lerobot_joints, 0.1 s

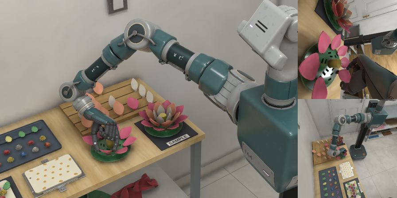R joints -55 118 2 70 -13 93 -19, 380 -434 59, 24 56 -80, -89 46 5, 26, tips 16 19 124, 15 75 126, 6 44 64, -10 43 57, -22 41 52. Torso joints 663. Base. Camera 659 681 1035, -30 -76 -57, -91 40 -5
{"j1.pos": -54.9, "j2.pos": 117.9, "j3.pos": 2.3, "j4.pos": 69.5, "j5.pos": -13.2, "j6.pos": 92.9, "j7.pos": -18.7, "grip.pos": 27, "thumb_x.pos": 16.1, "thumb_y.pos": 18.6, "thumb_z.pos": 124.4, "index_x.pos": 14.9, "index_y.pos": 75.3, "index_z.pos": 125.5, "middle_x.pos": 6.2, "middle_y.pos": 44.5, "middle_z.pos": 64.0, "ring_x.pos": -9.7, "ring_y.pos": 42.6, "ring_z.pos": 57.3, "little_x.pos": -21.7, "little_y.pos": 41.1, "little_z.pos": 52.4, "t1.pos": 663.1, "forward.pos": 0.0, "left.pos": 0.0, "turn_left.pos": 0.0}

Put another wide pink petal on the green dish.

{"j1.pos": -55.5, "j2.pos": 118.0, "j3.pos": 2.6, "j4.pos": 69.2, "j5.pos": -13.1, "j6.pos": 92.9, "j7.pos": -18.9, "grip.pos": 12, "thumb_x.pos": 17.0, "thumb_y.pos": 25.8, "thumb_z.pos": 123.4, "index_x.pos": 15.5, "index_y.pos": 68.4, "index_z.pos": 124.6, "middle_x.pos": 6.2, "middle_y.pos": 44.5, "middle_z.pos": 63.9, "ring_x.pos": -9.8, "ring_y.pos": 42.7, "ring_z.pos": 57.0, "little_x.pos": -21.4, "little_y.pos": 41.1, "little_z.pos": 52.4, "t1.pos": 663.1, "forward.pos": 0.0, "left.pos": 0.0, "turn_left.pos": 0.0}
